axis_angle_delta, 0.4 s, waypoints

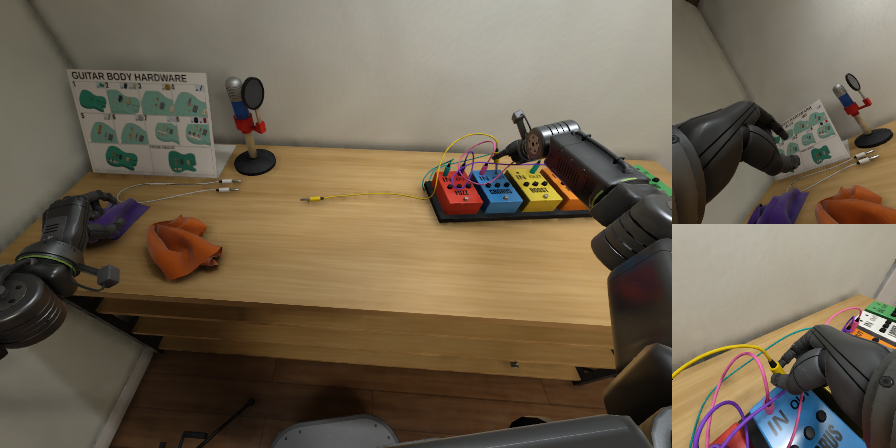R 707 -533 120, 53 31 -79, 43 -90 -7, 3, tips 12 28 104, 14 49 106, 6 37 53, -9 36 47, -18 35 43. L 499 347 214, 78 -6 -63, -63 -15 -76, 15, tips 13 -20 105, 13 -59 105, 6 -37 62, -8 -34 55, -18 -33 50. Base. Head -6 49. Camera 131 -8 556, 65 -7 -76, -11 -99 0

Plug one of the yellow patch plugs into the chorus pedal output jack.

right position: -0.5 -0.2 -0.8; rotation: -0.32 0.95 -0.03 0.6; gripper: 0.0; thumb: 0.1 1.3 -0.4; index: 0.1 -1.2 -0.5; middle: 0.0 0.0 0.1; ring: 0.0 -0.1 0.0; little: 0.0 0.0 0.0
left position: 0.0 0.0 0.0; thumb: 0.0 0.0 0.0; index: 0.0 -0.1 0.0; middle: 0.0 0.0 0.0; ring: 0.0 0.0 0.0; little: 0.0 0.0 0.0
head: -0.1 -0.1
